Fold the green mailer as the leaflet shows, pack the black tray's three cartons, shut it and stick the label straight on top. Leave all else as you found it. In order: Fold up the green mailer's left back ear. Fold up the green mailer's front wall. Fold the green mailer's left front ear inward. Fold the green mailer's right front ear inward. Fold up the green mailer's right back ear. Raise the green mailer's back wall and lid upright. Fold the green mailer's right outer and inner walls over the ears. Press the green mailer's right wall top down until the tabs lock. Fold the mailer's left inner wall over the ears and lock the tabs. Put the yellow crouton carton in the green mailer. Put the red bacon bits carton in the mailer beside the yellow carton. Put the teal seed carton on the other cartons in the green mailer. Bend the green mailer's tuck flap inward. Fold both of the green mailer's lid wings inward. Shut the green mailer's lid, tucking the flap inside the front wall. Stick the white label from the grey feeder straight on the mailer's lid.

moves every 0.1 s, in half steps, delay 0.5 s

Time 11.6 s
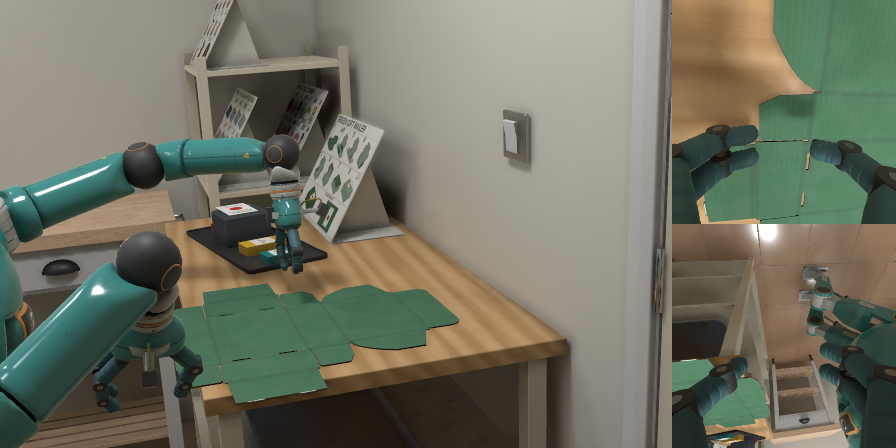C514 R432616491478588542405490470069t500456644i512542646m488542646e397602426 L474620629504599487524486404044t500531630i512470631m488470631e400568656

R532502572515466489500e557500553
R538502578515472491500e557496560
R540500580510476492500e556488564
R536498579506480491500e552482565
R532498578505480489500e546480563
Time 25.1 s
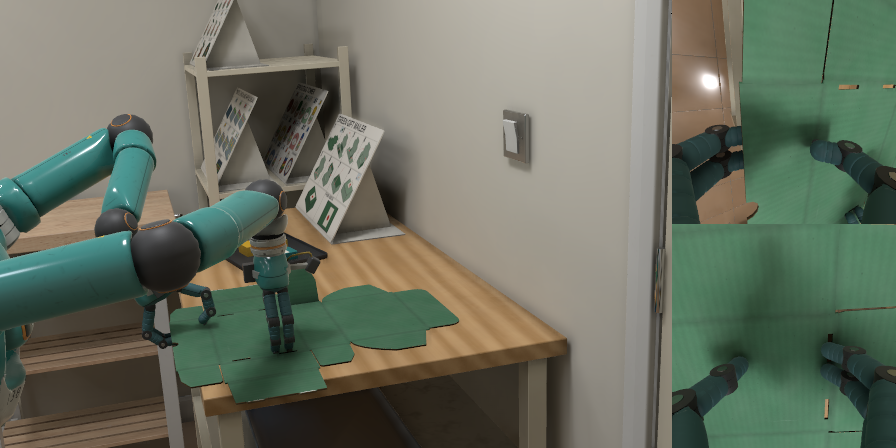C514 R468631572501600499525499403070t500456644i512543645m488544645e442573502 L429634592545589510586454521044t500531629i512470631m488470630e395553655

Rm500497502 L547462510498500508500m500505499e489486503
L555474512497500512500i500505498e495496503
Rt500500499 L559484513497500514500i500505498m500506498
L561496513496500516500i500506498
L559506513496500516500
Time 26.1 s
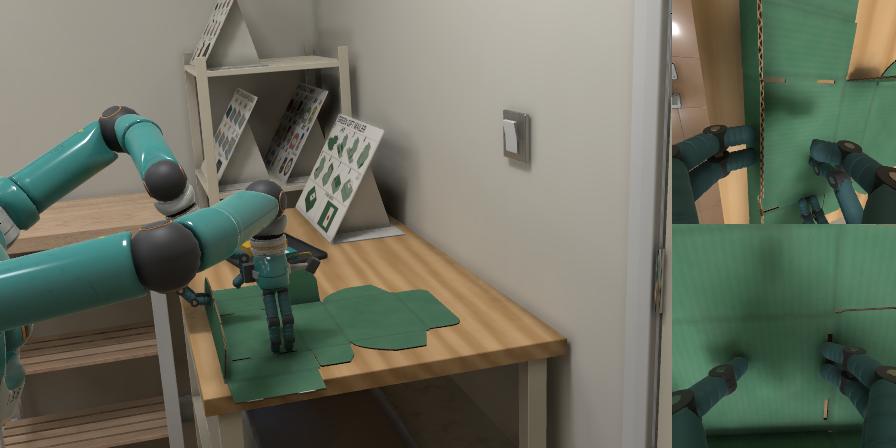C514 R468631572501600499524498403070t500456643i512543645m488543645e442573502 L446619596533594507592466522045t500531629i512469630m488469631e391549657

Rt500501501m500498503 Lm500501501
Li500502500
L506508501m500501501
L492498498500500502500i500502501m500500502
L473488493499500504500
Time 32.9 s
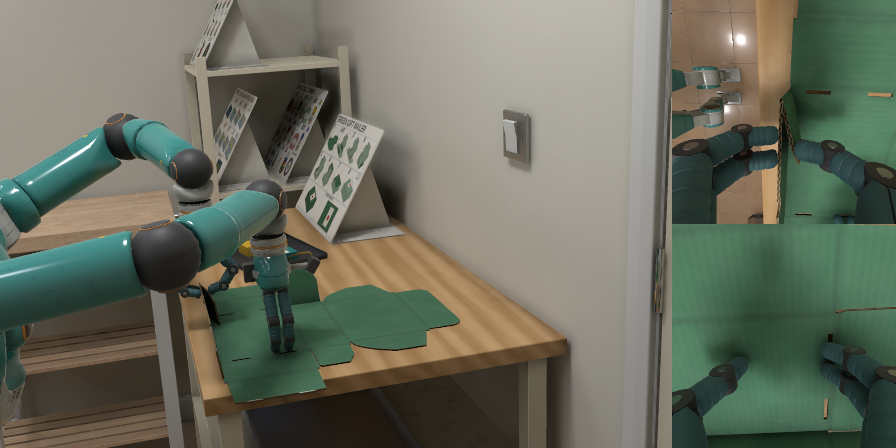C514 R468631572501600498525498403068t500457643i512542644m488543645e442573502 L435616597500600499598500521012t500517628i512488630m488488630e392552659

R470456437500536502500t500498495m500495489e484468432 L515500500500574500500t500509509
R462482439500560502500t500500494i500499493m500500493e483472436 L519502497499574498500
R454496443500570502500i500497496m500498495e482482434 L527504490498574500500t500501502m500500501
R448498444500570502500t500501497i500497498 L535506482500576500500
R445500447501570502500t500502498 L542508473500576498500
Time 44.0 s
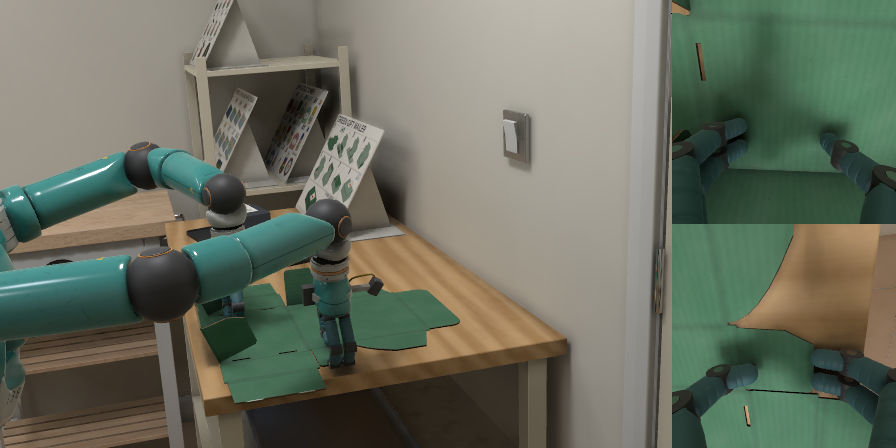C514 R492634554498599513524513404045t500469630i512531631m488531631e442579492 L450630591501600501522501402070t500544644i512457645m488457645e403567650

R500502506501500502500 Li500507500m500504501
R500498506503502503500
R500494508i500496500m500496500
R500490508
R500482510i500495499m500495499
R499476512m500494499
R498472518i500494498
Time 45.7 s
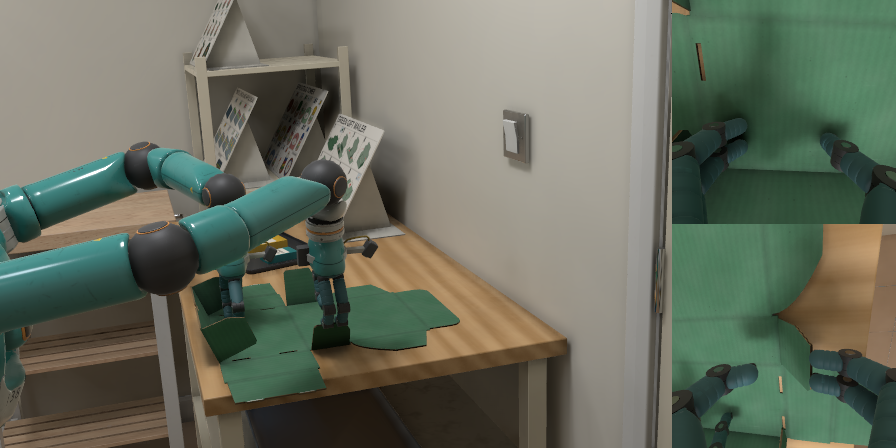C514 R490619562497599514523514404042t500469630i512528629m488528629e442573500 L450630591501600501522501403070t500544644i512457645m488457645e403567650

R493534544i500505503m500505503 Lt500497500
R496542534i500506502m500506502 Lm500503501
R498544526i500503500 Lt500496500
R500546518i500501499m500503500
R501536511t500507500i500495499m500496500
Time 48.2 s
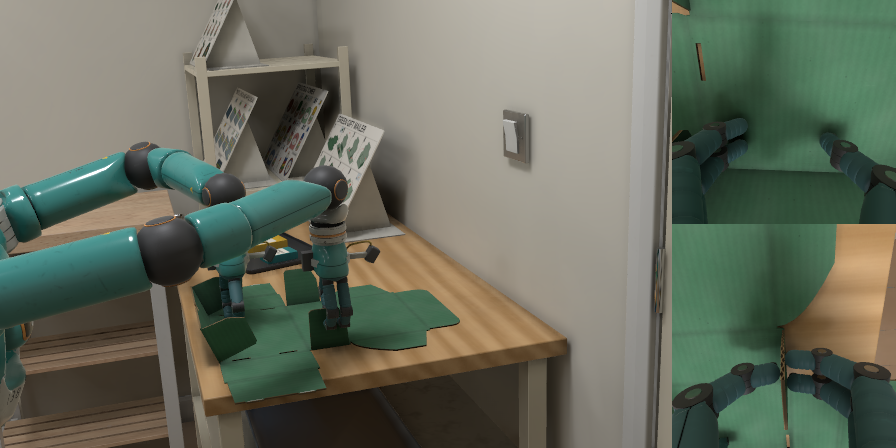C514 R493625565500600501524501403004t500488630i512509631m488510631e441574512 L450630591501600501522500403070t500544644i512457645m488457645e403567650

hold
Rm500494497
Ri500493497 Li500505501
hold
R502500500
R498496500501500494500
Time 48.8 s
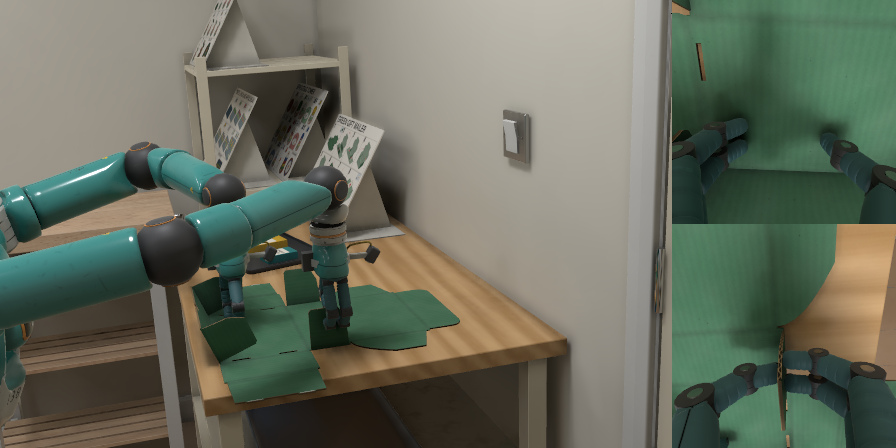C514 R493625565500600501524501403000t500490629i512506631m488506630e441574512 L450630591501600501522501403070t500544644i512457645m488457645e403567650

R490490500503500486500 Lt500497499i500505500
R484486498505500481500
R478484497505500479500
R472486495506500477500 Lt500497500m500505501
R470486495506500477500 Li500504501
R468490494506500477500 Lt500498501
R466494496506498477500e488480448
R464500495508498477500e489482454 Li500503501
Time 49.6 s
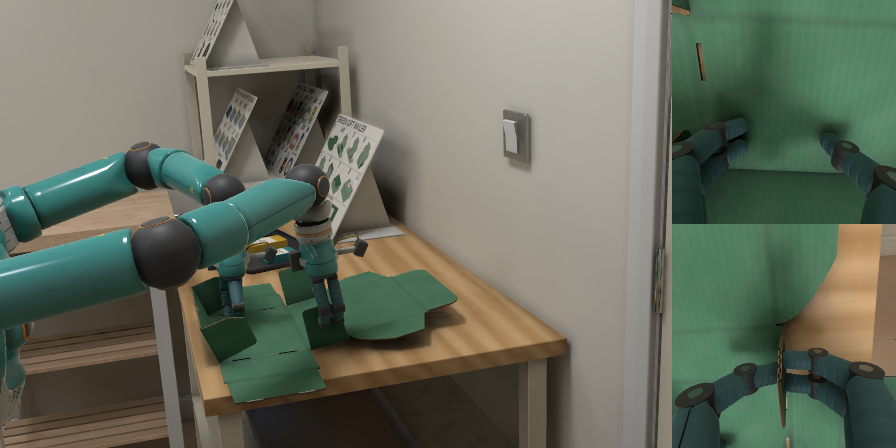C514 R491624565509600503524500403000t500490629i512506631m488506631e442572503 L450630591501600501522501403070t500544644i512458645m488457645e403567650

R464506495508500477500e491494461
R466512496505500481500t500508494m500496497
R468516496504498484500 Li500502501
R470522497503498488500
R472526495500498490500 Lt500499501
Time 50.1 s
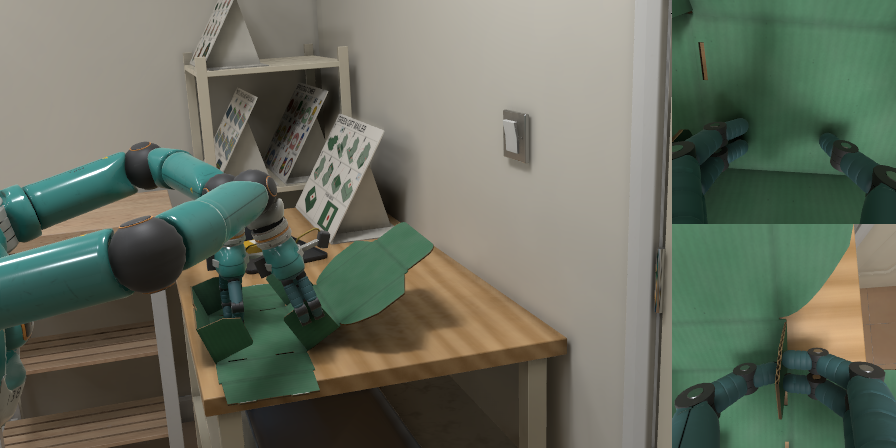C514 R484621562532594508524500403000t500489630i512506631m488505630e440568488 L449630591500600501522501402068t500543644i512458645m488457645e403567650

R476530496500500490500 Lm500504501
R482530498500500490500 Li500501501
R488528499501498494500
R492524500501498496500
R498520501
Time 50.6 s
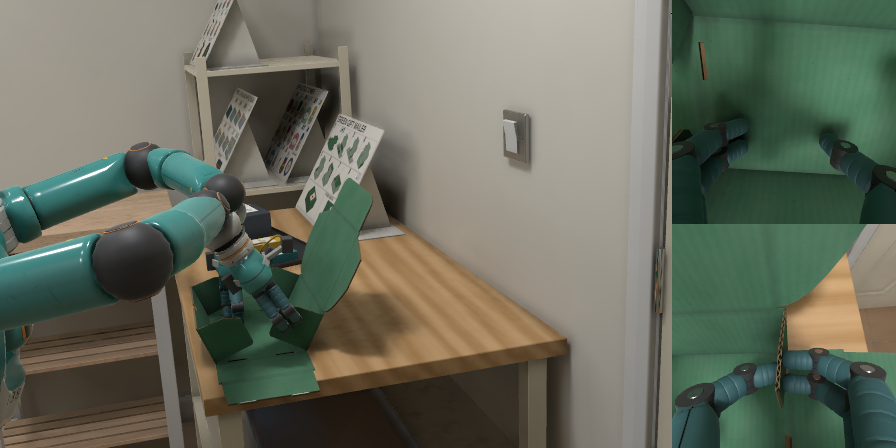C514 R475622560550586513524501403000t500490630i512507631m488505630e438567479 L449630591501600501522500402068t500543644i512458645m488457645e403568650

hold
Lt500500501i500500501
hold
L501522502t500501500
L501486502
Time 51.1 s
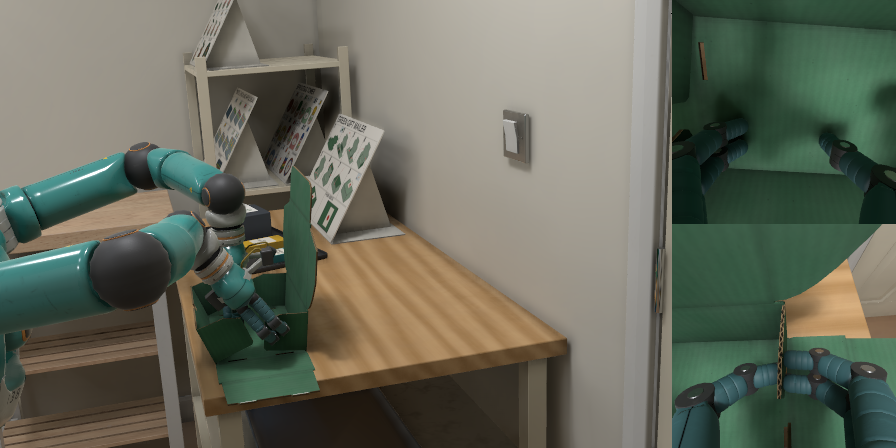C514 R470626560557581515524502403000t500490629i512507631m488506630e438569477 L449630591501600500522500402068t500543644i512458645m488457645e403568650

L501444502498498501500i500499501e492468498
L503414505494486500500m500499500e482454506
L500414510487470501500i500499500
L495428521483454502500i500500499m500497499
L494438532479444501500
L493462537472442503500
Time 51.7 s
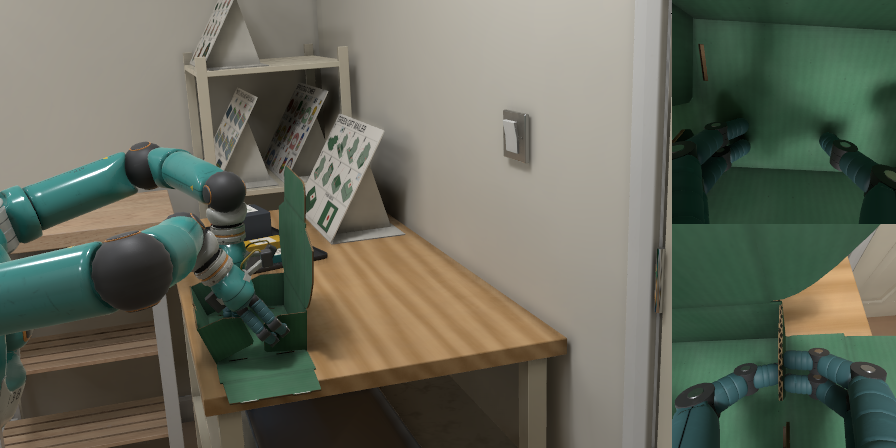C514 R470626560557580515524501403000t500491628i512507631m488506630e438569477 L449629591500600500522500402068t500543644i512458646m488459646e403567650

L492484541467444508500m500499500
L492498549464446512500
L491502553461450515500
L492504556459450515500
L492504556459450515500
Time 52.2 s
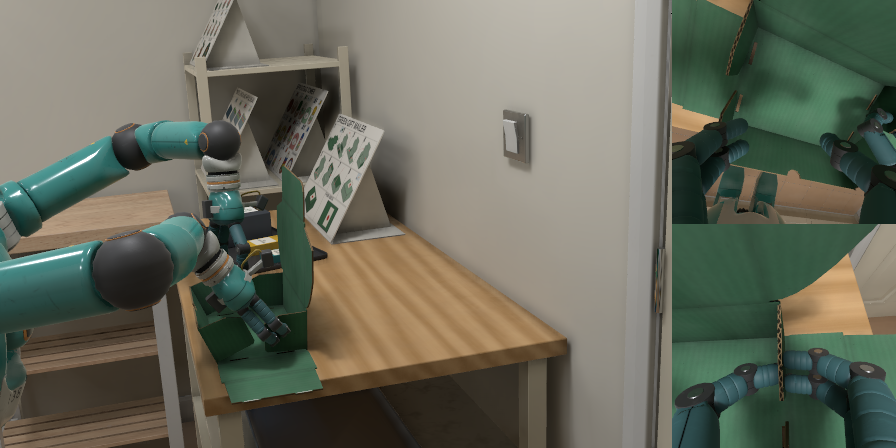C514 R470627560557581515524501403000t500491628i512506631m488506630e438569477 L448606596502599485556486418069t500544644i512458645m488458645e396558657

Rt500506498m500494497 L496506550457454516500
L498510543454458519500
L501522535453464523500e453528532
L504534534450468527500e463536526
L507542531448468526500
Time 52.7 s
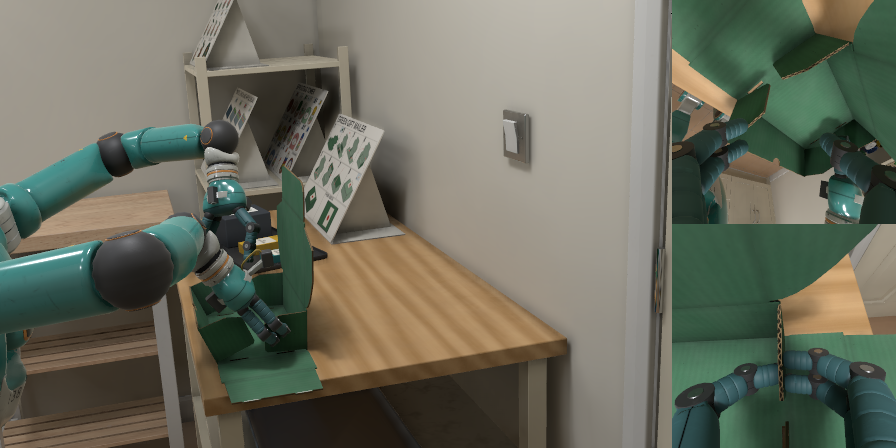C514 R470627560557581516524501403000t500491628i512506631m488506630e438569477 L446605609506588453589474463069t500544644i512458645m488457645e381564675

L506546526452470525500
L504530516471482516500
L503512505488494505500
L502502500498498500500
hold
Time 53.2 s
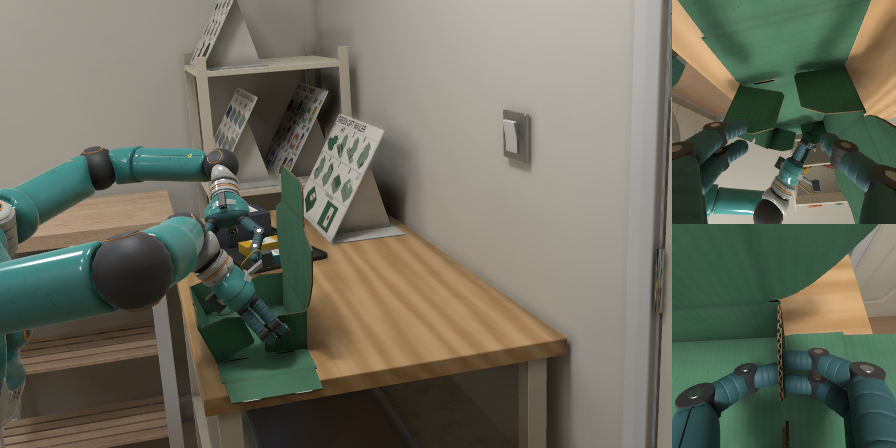C514 R470627560557581516524501403000t500491628i512506631m488506630e438569477 L446610619513562422599489507069t500544644i512458645m488457645e367573685

hold
Lt500501500i500499500
Lt500510501i500490501m500491501
Lt500531498i500470499m500471499
Lt500546489i500453490m500453490
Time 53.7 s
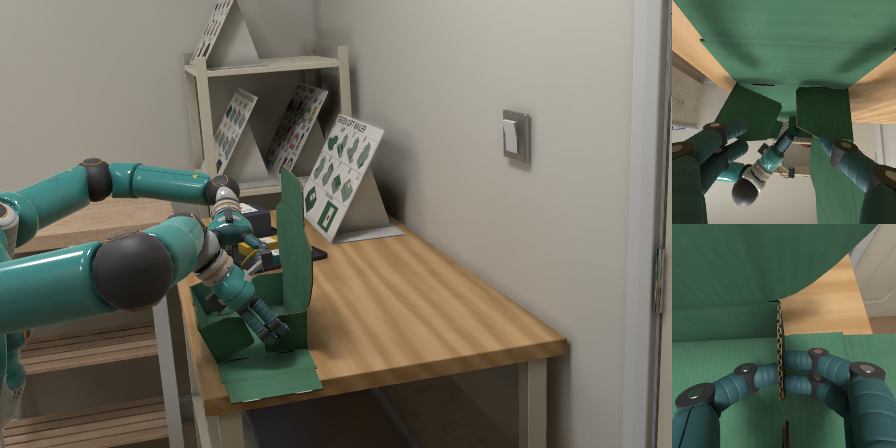C514 R470627560557581515524501403000t500491629i512506631m488506630e438569477 L447615621518548414598500520069t500544644i512458645m488457645e364580688

Lt500543483i500454484m500454484
Lt500528484i500472486m500471486
Lt500514490i500485490m500484490
Lt500508494m500493495
Lt500505495
hold
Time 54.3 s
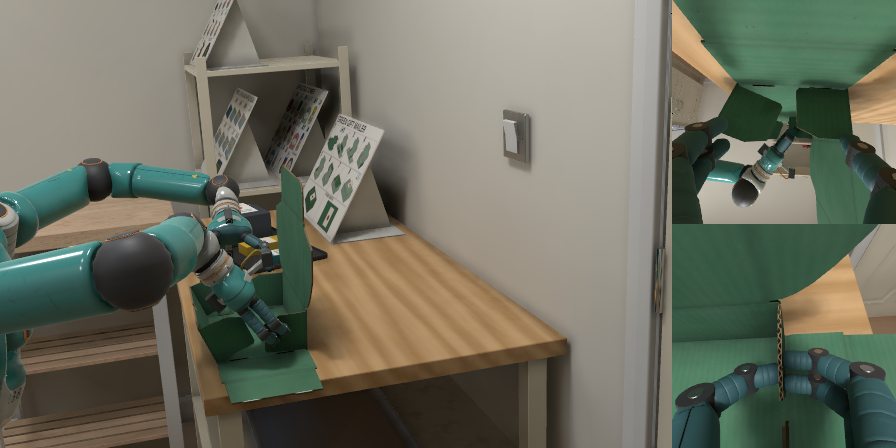C514 R470627560557581515524501403000t500491629i512506631m488506630e438569477 L447615622518548414598500520109t500564645i512438646m488438646e364580688

L501504494
L503516472
L505528454500498500500
L506530450
L507528456500498500500
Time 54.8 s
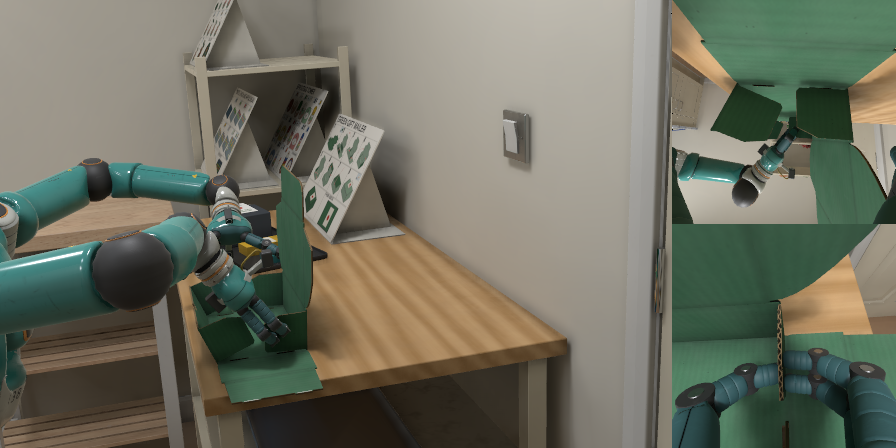C514 R470627560557581515524501403000t500491629i512506631m488506630e438569477 L447615622518548414598500520126t500602627i512398629m488398629e364580688

L508524461
L508518469
L506510483
L503504495
L502502499500498500500m500503503
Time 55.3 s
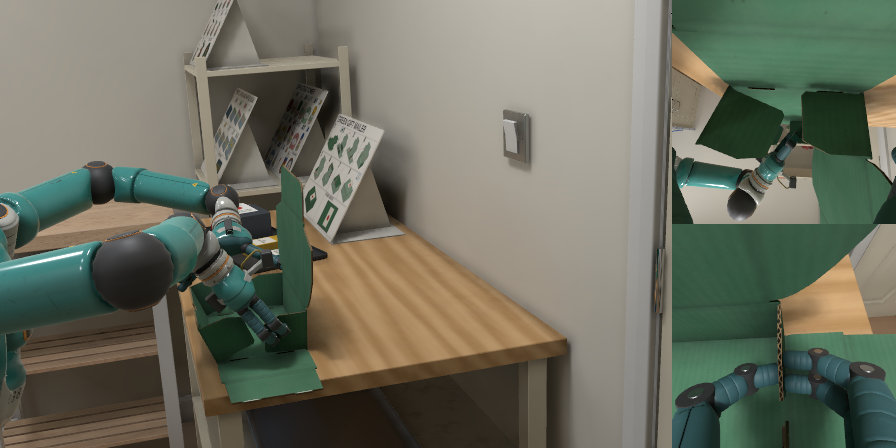C514 R470627560557581515524501403000t500491629i512506631m488506630e438569477 L448620613518548414598500521126t500602626i512398629m488397629e366582687

Lt500495504i500506503
Lt500488510i500513508
L502500500t500491508i500513508m500504503
Lt500503497i500512508
Li500512508m500502501
Rt500505497i500493496m500494495 Lt500496502i500501500
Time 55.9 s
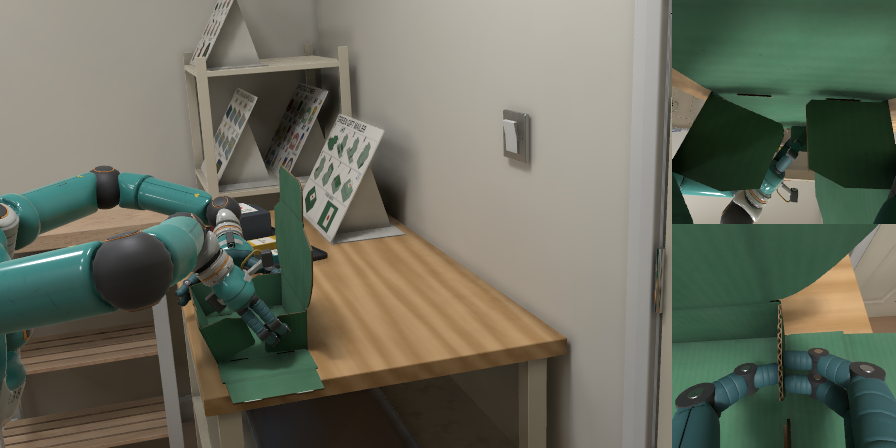C514 R470627560557581515524501403000t500491629i512506631m488506630e438569477 L449623607518548414598500521126t500602626i512398629m488395626e370584686

Lt500489508i500503501m500503502
Lt500489508i500503501m500503502
Lt500494505m500502502
Lt500498502i500504502m500500501
hold
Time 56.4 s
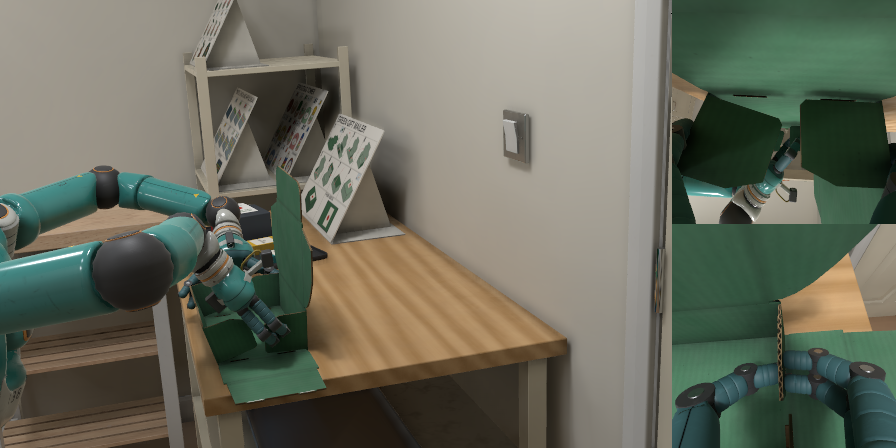C514 R470627560557581515524501403000t500491629i512506631m488506631e438569477 L449623607519548414598500522126t500599628i512413639m488399629e369584686

L500500498i500504502m500501500
L502500500
L506500501i500504502
L508500502i500505503m500500501
L508500502
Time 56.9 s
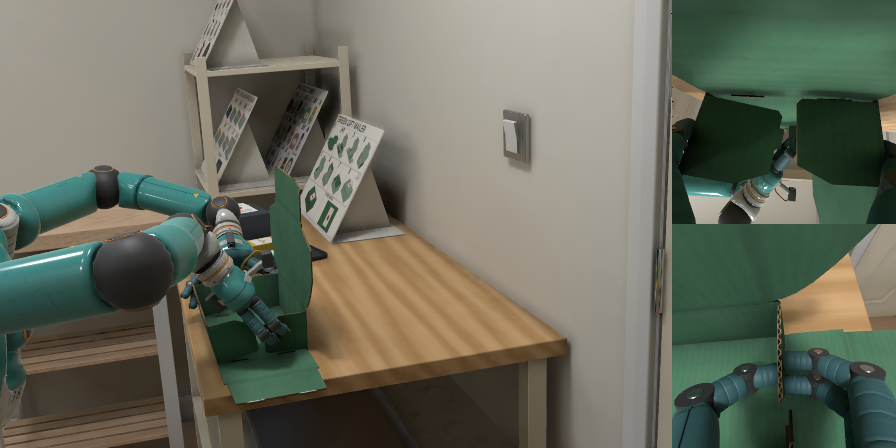C514 R470627560557581515524501403000t500490628i512506630m488506630e438569477 L449623607520548414597500522126t500592634i512414639m488401631e369584686

L508498502t500498502m500501501
L508498502i500506503m500502501
L506500501t500498502i500507504m500502501
L504500501t500496502i500509505m500503502
L504500501t500495503i500511505m500504502
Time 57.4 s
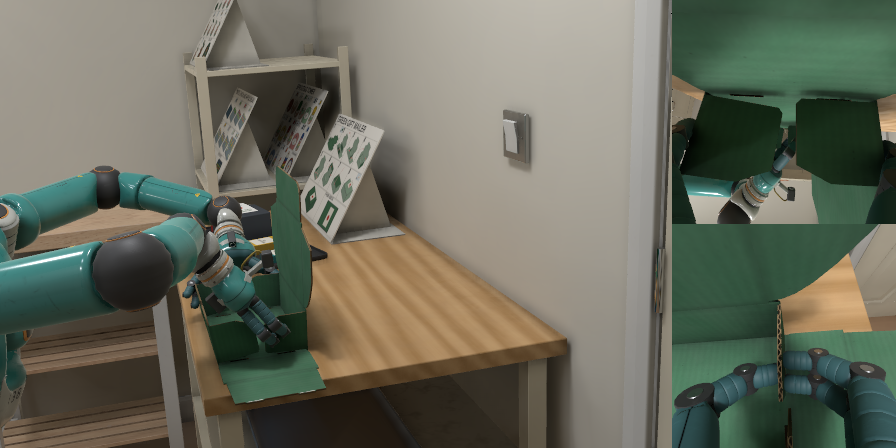C514 R470627560557581515524501403000t500490628i512506630m488506630e438569477 L450623608519548414598500522126t500592634i512415639m488402632e370584686

Lt500495503i500511505m500505503
L502500500t500496502i500511504m500504502
Lt500495503i500512505m500504502
Lt500493504i500514506m500506503
Lt500493504i500514506
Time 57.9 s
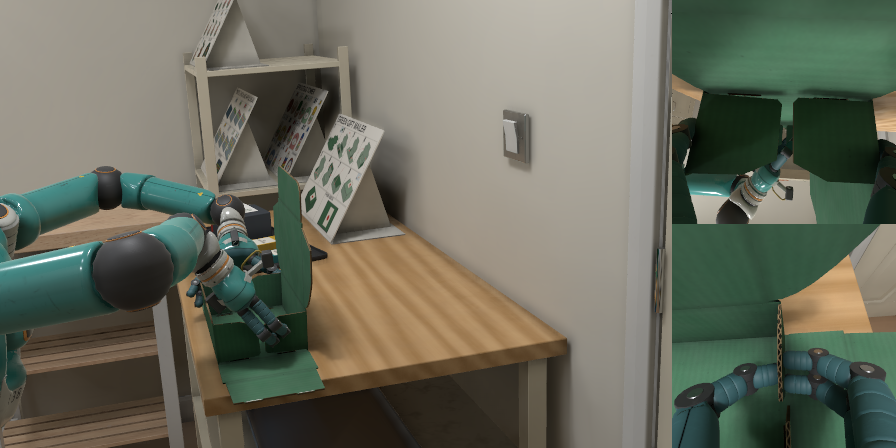C514 R470627560557581515524501403000t500490628i512506630m488506630e438569477 L451623608519548414598500522126t500590636i512416641m488404634e371584685

Lt500492504i500515506m500505502
Lt500492504i500516506m500504502
Lt500492504i500517506m500504502
Lt500492505i500518507m500504502
Rm500494497 Lt500491505i500520507
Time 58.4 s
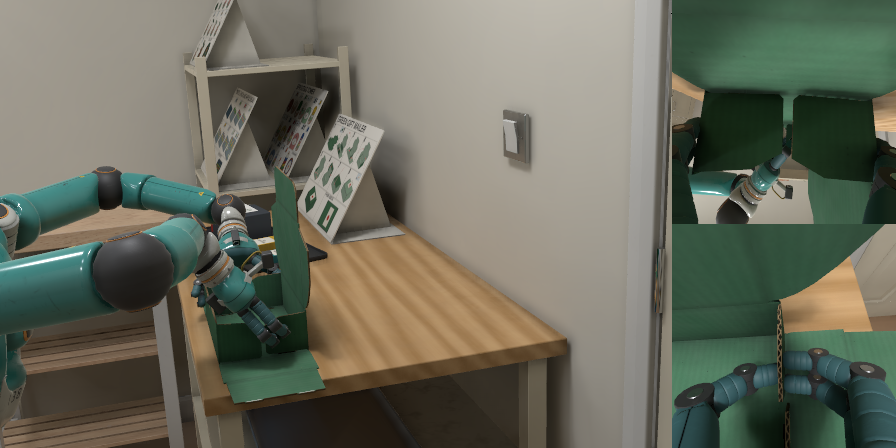C514 R470627560557581515524501403000t500490628i512506630m488506630e438569477 L452623609519548414598500521126t500586638i512420642m488411637e371584685

Rt500503499i500497499m500497499 Lt500489505i500522507m500504502
Rt500499500i500499500m500501500 Lt500487506i500523508m500506502
Rt500498500i500501500m500502500 Lt500487506i500524508m500507503
Rt500497500i500503500m500503500 Lt500486506i500525508m500507503
Rt500496500i500504500m500504500
Rt500495500i500508500m500506500
Rt500497500i500507500m500506500 Li500526508m500507503
Ri500504500
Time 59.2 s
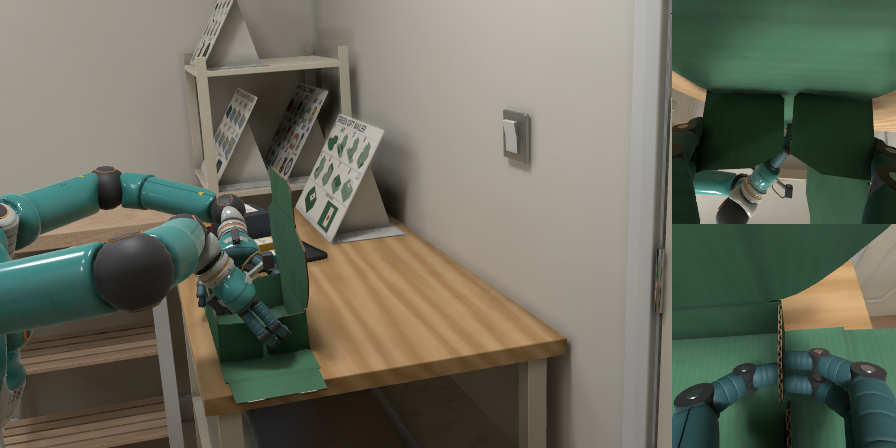C514 R470627560557581515524501403000t500489629i512506630m488507630e438570477 L452623609519548414598501522126t500584639i512421644m488420641e371584685

hold
hold
R500484500t500498500i500503500m500503500 Li500525507m500508503
R500462500
R498434500i500502500
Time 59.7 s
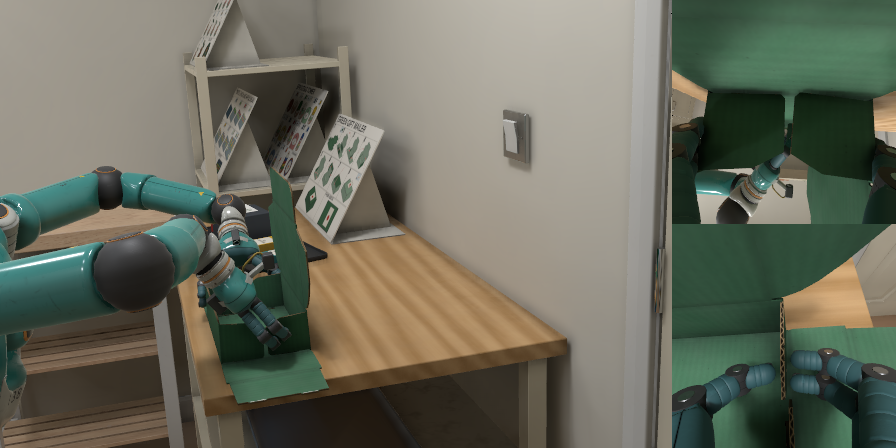C514 R470628560556581515524501403012t500484629i512514630m488513630e438570477 L452623609519548414598501522126t500584639i512422644m488421642e371584685

R493412496
R486418480505496514500t500491501i500508500m500509500e477460468
R480448456514490534500t500483503i500517503m500517503e466478430 Lt500485507i500524507m500509504
R478472431522486551500t500482509i500523514m500523514
R483486413523484555500t500476515i500521514m500521514
